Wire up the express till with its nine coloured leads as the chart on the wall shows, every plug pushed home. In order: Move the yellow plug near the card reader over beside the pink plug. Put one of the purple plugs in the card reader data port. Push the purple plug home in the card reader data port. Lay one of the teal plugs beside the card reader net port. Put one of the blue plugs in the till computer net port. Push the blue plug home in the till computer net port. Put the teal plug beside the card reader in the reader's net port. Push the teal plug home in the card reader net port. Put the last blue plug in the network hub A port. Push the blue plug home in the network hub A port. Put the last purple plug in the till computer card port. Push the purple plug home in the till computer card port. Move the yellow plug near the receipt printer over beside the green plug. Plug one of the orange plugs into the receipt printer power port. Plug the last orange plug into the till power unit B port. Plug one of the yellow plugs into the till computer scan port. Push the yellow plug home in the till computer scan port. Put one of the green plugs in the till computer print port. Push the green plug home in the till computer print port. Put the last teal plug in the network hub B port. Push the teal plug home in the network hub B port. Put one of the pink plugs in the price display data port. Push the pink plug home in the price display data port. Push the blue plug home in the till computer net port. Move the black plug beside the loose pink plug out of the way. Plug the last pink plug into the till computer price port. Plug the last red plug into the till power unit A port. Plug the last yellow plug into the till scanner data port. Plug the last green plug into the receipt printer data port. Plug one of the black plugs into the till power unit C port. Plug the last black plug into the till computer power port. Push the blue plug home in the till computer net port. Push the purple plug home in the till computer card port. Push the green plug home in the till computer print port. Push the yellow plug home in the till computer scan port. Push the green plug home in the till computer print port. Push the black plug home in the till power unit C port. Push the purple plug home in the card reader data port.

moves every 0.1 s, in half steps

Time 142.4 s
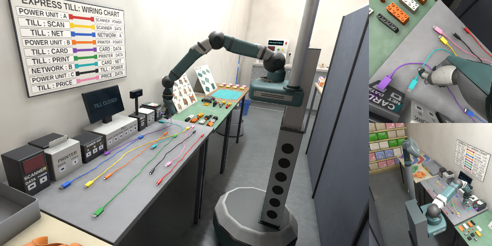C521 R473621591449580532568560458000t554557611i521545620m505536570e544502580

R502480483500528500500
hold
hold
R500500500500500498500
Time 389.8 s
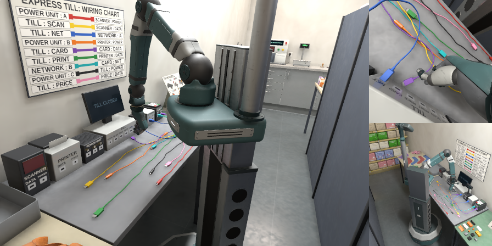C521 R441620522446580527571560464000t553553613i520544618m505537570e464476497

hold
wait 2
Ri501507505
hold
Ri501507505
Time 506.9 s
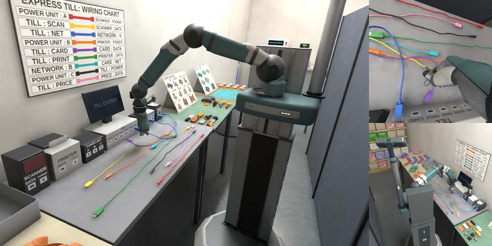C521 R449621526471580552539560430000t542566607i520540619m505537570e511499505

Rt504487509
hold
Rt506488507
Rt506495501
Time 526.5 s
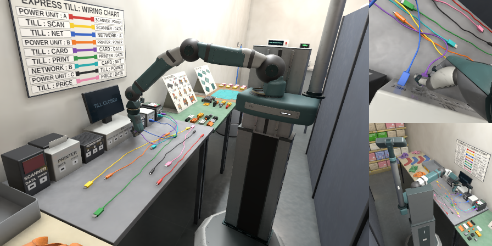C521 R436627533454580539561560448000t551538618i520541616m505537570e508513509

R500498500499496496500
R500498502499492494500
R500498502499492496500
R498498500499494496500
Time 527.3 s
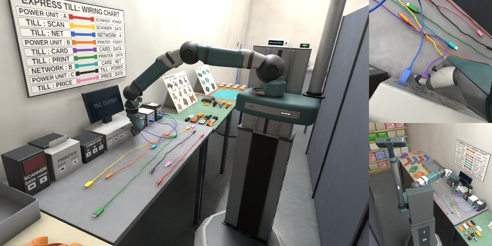C521 R435627534455582536566557451000t551538618i520541616m505537570e508516510

R497500503
hold
R498500500
hold
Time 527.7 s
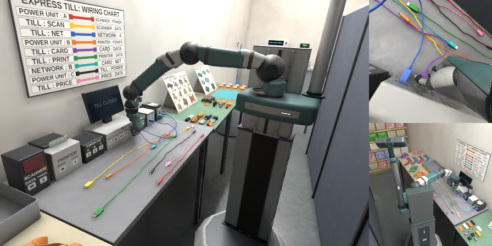C521 R435626534455582536566557451000t551539618i520541616m505537570e508516510

Ri500501499
Ri500502500
Ri500503500
Ri500502500
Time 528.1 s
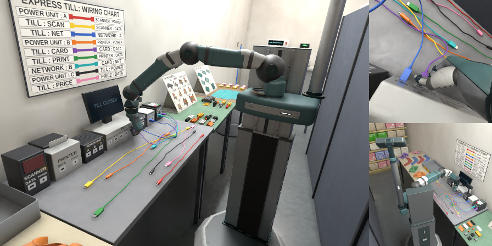C521 R434626534455582536566557451000t551539618i520543616m505537570e508516510

R500500500500498500500i499500500
Rt498500501i500498500
hold
hold
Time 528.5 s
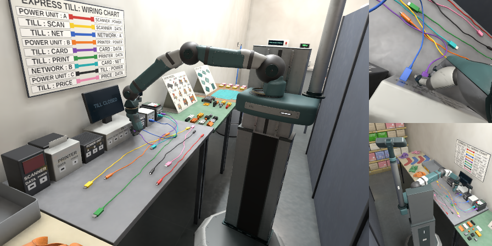C521 R434626534455582535566557452000t550539618i520543616m505537570e508516510

Rt494500502i500498499
hold
Ri499497498
R500500500i499496497
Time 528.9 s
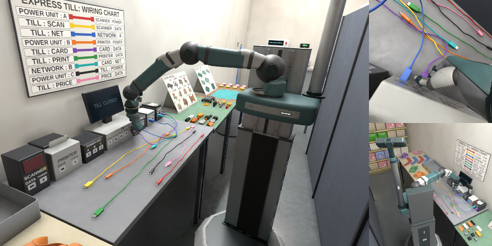C521 R435626534455582535566557452000t549538619i520542616m505537570e508516510

hold
hold
hold
hold
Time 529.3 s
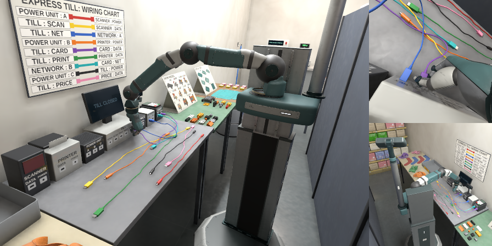C521 R435626534455582535566557451000t550536619i520539614m505537570e508516510

hold
hold
R498500499
hold
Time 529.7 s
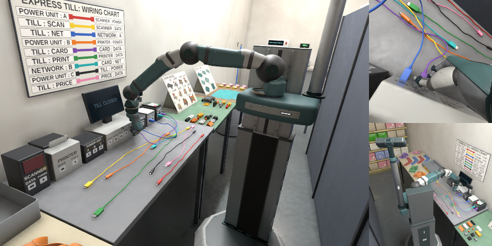C521 R435626534455582535566557451000t550536619i520538614m505537570e508516510

R498500499
hold
R496500501
hold
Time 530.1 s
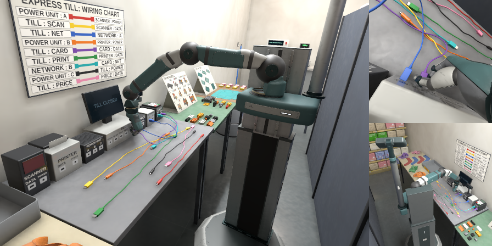C521 R434626534455582536566557451000t550536619i520538614m505537570e508517510

hold
hold
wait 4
R505500497500500500500
R513500493500502500500
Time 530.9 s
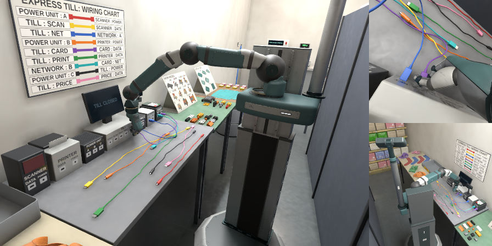C521 R435626534455582536566557451000t550536619i520538613m505537570e508516510

R512504491499510496500
R508508492500520494500
R500510492500528494500
R496512493500534492500
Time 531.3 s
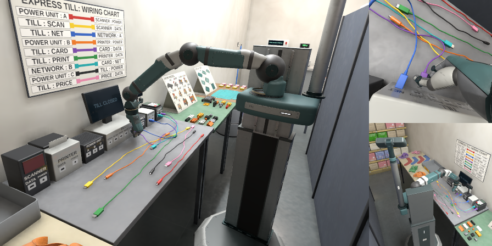C521 R437627532461583540562556445000t550536619i519537613m505537570e507518509

R496512493502536491500
R496512493502534491500
R496514493502530493500
R497518495503524495500
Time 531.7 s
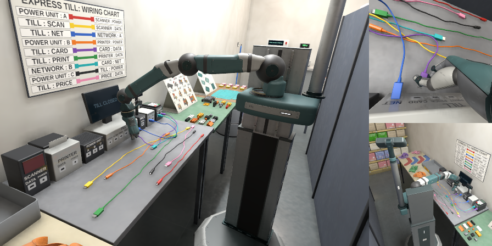C521 R436630531478584549550553431000t550536619i519537613m505537570e507530507

R500522498501514496500
R500520500
R500512500
R500504500500500502500
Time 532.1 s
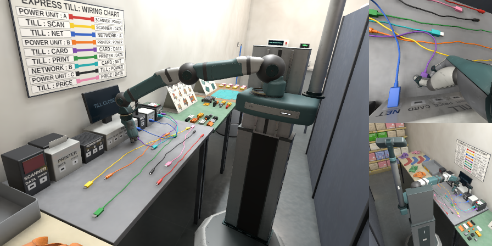C521 R436634531485585551545552427000t550536619i519537613m505537570e507538507

hold
hold
hold
Rt504503498i502506504
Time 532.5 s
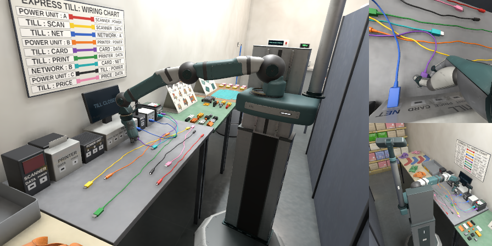C521 R436634531484584551544553427000t550536619i519537613m505537570e507537507

hold
Ri502507504
Rt504502498i501506504
Rt504501498
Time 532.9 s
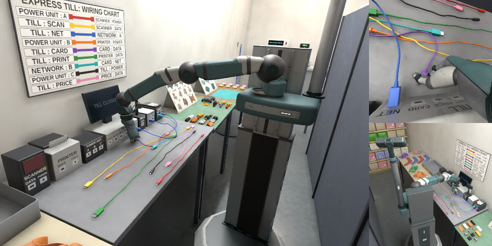C521 R436634531484584551544553427000t555539617i521543617m505537570e507537507

Rt505501498i500502502
Rt505501498i500500501
Rt505501498i499499500
Rt505501498i499498499
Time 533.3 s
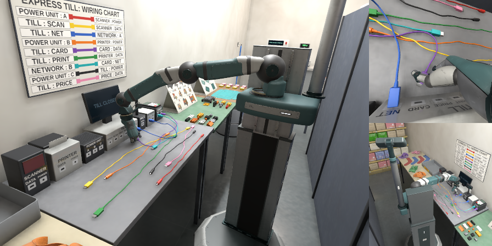C521 R436634531484584551544553427000t561540614i520542617m505537570e507537507

Rt505501498i499498498
Rt505501497i500499498
Ri500500499
R500498500
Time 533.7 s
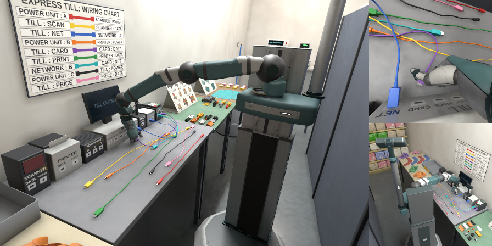C521 R436634531484584551544553427000t566541611i520540615m505537570e507537507

R500486500i500501501
R500472498
R500466492501494504500
R502468483500486508500
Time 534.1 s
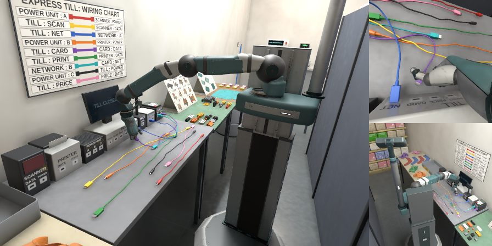C521 R436629530481584551545554429000t567541611i520541616m505537570e507530507

R504464474501478512500
R504462468501476514500
R505462470501476512500
R504468474500478510500
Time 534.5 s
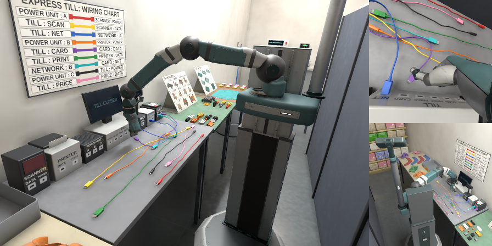C521 R436622524466581547551558436000t567541611i520541616m505537570e507511504

R502482485501486506500
R500494494500496502500
hold
hold
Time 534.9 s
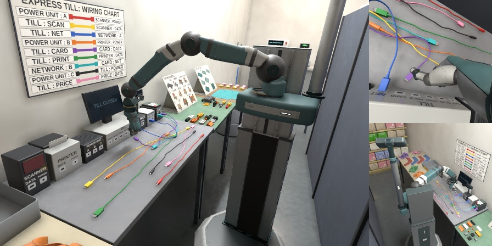C521 R436620522461580545553560440000t567541611i520541616m505537570e508506502

Rt498483504i501504504
Rt492489506
Rt488511503
Rt489522499
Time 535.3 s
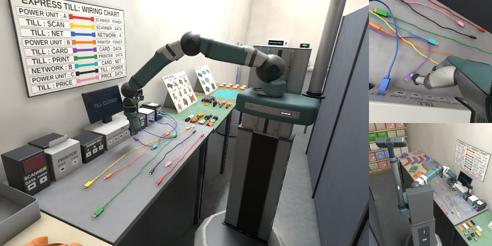C521 R436620522461580545553560440000t558538616i521545620m505537570e508506502

hold
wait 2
Rt500501499
hold
hold
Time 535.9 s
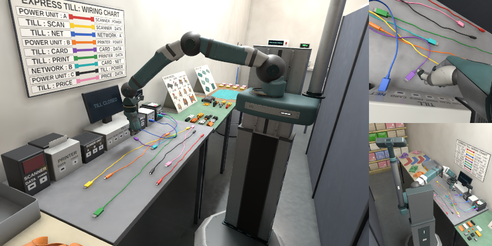C521 R436620522461580545553560440000t554553613i521545620m505537570e508506502

R501512512500504500500
R500526525500510500500
R498536533500514500500
R498536533500514500500
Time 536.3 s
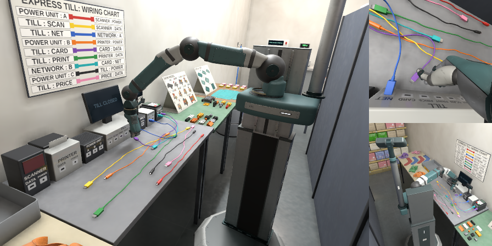C521 R436625527465580548548560436000t554553613i521545620m505537570e507512505

R500536527500510502500
R500534518500506502500
R500528508
R500522502
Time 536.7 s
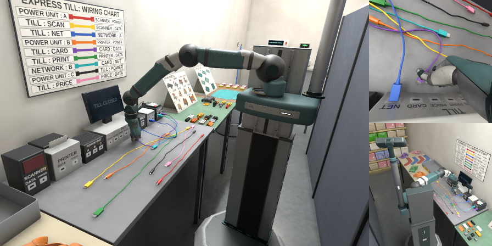C521 R436632531466580550545560434000t554553613i521545620m505537570e507519507

R500512500
Ri499500500
Rt499500499
Rt500498498i499500499
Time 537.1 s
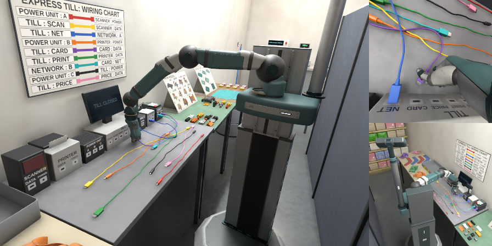C521 R436633531466580550545560434000t554553612i520545620m505537570e507520507

Rt500497499
Rt500499500i501500500
R502502501t500502500i500500501
R505502503t500504499
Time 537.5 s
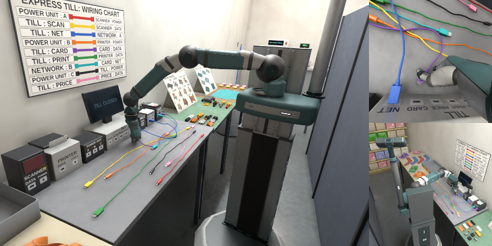C521 R437633531466580550545560434000t554552612i520545620m505537570e507520507

Rt500503499
Rt500501500
hold
Rt500498501
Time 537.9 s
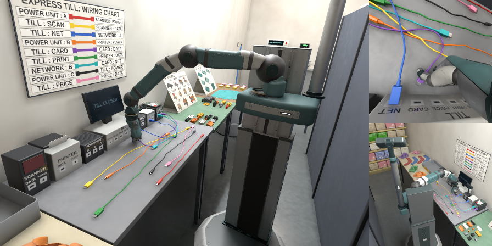C521 R437633531466580550545560434000t554553612i520545620m505537570e507520508

Rt500497501
Rt496497503
Ri500501500
Rt496501501i500502500
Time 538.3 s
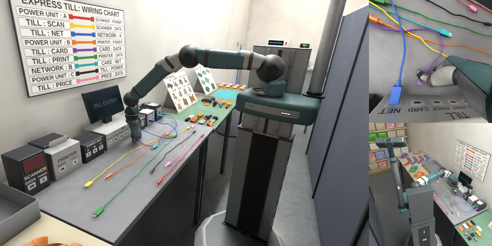C521 R437633531466580550545560434000t552550614i520545620m505537570e507520508

hold
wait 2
R500502500
Ri500499500
Ri500498500
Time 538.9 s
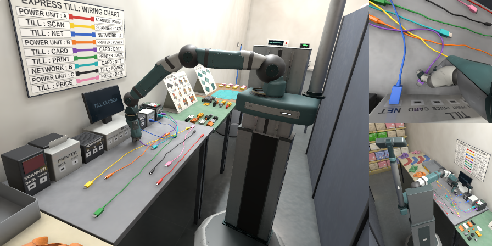C521 R437633531466580550545560434000t551551614i520546619m505537570e507520508

hold
hold
Rt499502500
R500498498i500501500
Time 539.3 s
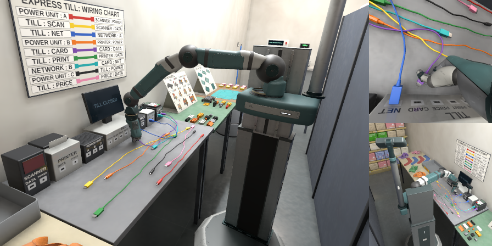C521 R437633531466580550545560434000t551551614i520544620m505537570e507520508

R503490495i500502500
R506480492t499500500
R505472495t499498501
R501472498
